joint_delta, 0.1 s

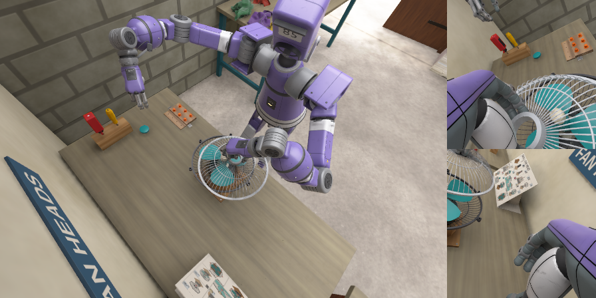R joints 116 63 -81 77 115 -79 -43, 523 -320 380, 0 0 -100, 52 85 0, 38, tips 15 21 124, 24 74 126, 6 74 125, -10 40 65. L joints 72 37 -29 118 82 -98 -6, 416 96 331, 0 1 -100, -36 93 1, 46, tips 15 -15 124, 24 -75 125, 6 -76 125, -10 -43 56. Torso joints 491. Base. Camera 760 291 1040, -41 -30 -86, -70 71 8

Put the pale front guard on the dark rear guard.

R498500499499501501499501t500500500i500500500m500500500r500500500 L515437437498488515495485t502477496i499511498m500511497r500500500
